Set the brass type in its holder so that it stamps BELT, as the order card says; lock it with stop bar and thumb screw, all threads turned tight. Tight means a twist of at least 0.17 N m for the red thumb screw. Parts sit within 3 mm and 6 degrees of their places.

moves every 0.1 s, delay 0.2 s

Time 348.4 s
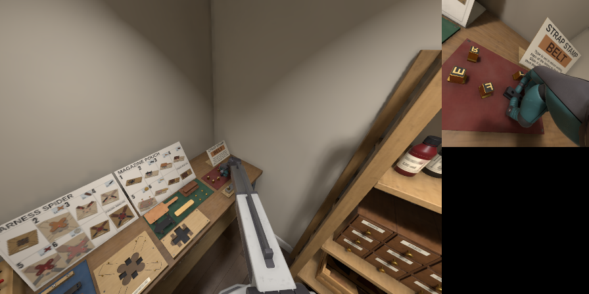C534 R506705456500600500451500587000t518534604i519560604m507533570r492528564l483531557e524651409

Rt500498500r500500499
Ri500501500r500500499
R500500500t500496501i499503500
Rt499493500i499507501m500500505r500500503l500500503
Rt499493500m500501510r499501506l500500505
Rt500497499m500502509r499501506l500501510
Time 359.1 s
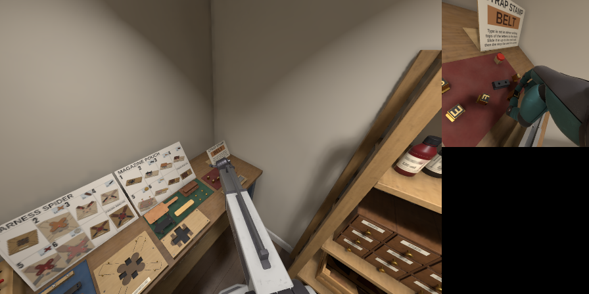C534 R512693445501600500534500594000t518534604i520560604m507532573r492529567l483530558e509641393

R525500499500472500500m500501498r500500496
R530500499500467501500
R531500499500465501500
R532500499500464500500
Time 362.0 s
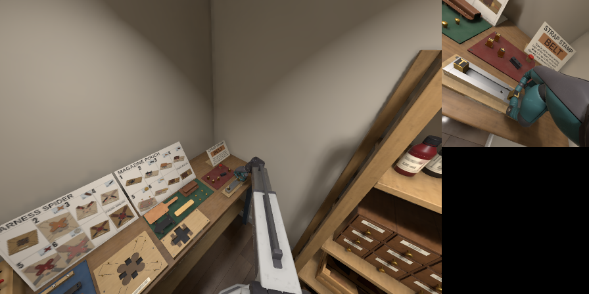C534 R532698435498600493432503573000t518534604i520560604m507532570r492529564l483531556e551645396

R480500477
R480500477
R481500478
R483499481
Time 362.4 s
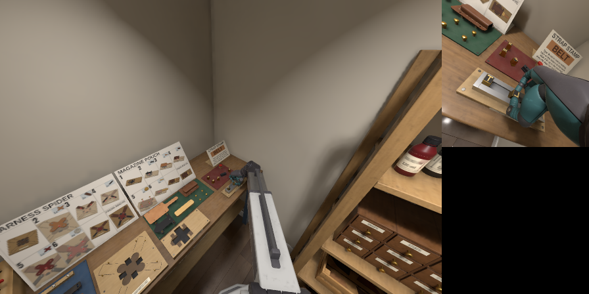C534 R523698425497600493432503573000t518534604i520560605m507532570r492529564l483531556e543644386

R487500485t501505498i500494497r500500499
R493500492t500502499i500498499
R497500497t500499500i501500500r499500500l499500500
R499500499i501500500r499500500l499500500
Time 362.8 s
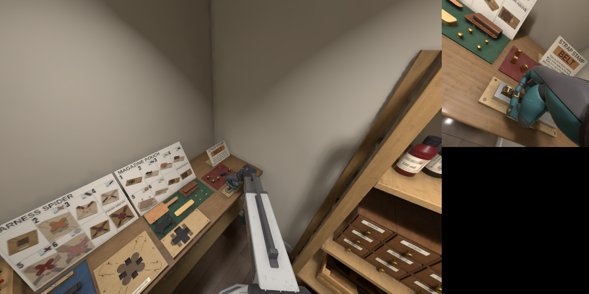C534 R518698419498600493432503573000t517534604i519561605m507532570r492529564l483531556e539644380

Rt500498500i500500499r500500499l501500500
Ri500501500r501500500l501500500
Rt501496500i500502500
Rt500494500i499507501m500501505r500500503l500500502
Ri498507500m500502510l500500508
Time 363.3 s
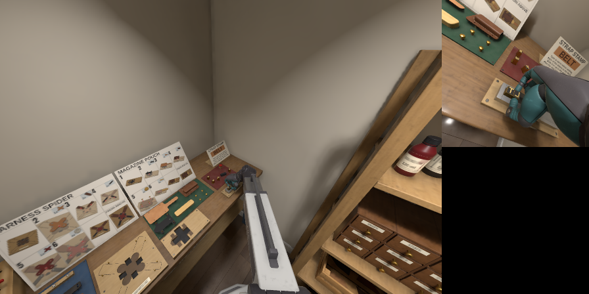C534 R517698418497600493432503573002t518531605i519564605m507532570r493529565l483531556e538644380

Ri498504500m500502511r499502509l500499509
R500499501m499502510l499501507
R500493501m499502507r499501504l500500504
R500487501m500501503r500501503l500501502
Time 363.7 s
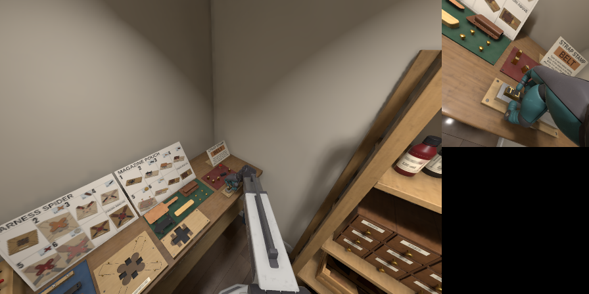C534 R517698418497600493432503573010t518527605i517569605m507534582r492530573l483531564e538644380

R498484501504502498500m500501503r500501503l500501502
R496484502507504497500r500501503l500501502
R494490503505507498500r500501503l500501505
R491497505502511499500
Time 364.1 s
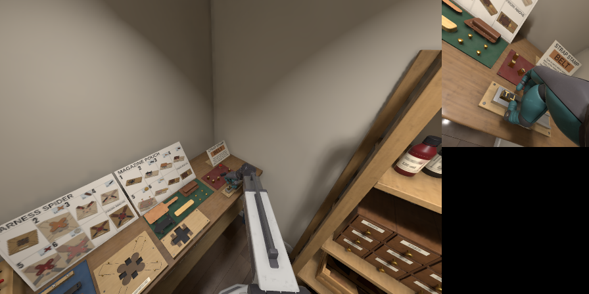C534 R516691419500600499435501576011t517526605i517569606m506536586r492531577l482532567e536639377

R485501510501519500500
R478501514500527500500
R473500517500532500500
R471500518501534500500
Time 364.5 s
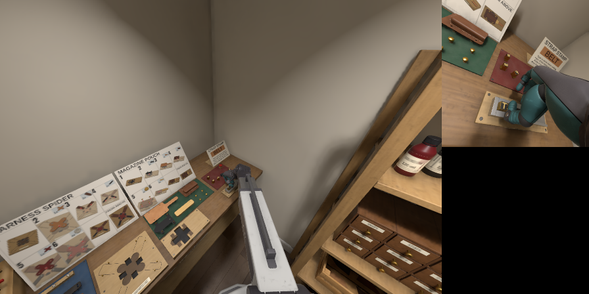C534 R510691423500600499456501590011t517526605i517569606m506536587r492532579l482532570e527639375

R472500518501534500500
R472500518500534500500
R472503517500533500500
R474505516501531499500
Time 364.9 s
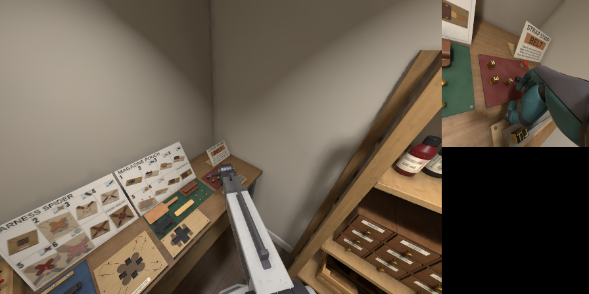C534 R499691430499600499505501600011t517526605i517569606m506536587r492532579l482532570e507639378

R480506513501526499500
R486506510500518499500
R492505506500510500500
hold
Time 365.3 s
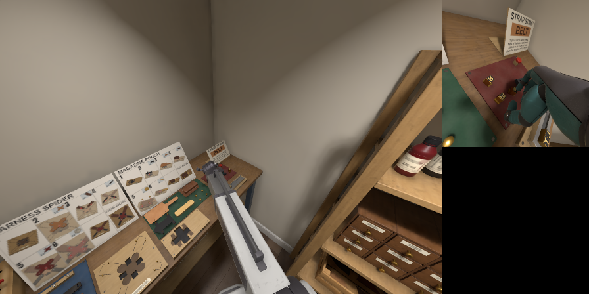C534 R490693435500600500542500591011t517526605i517569606m506536587r492532579l482532570e490641385

hold
R501500500
hold
hold
hold
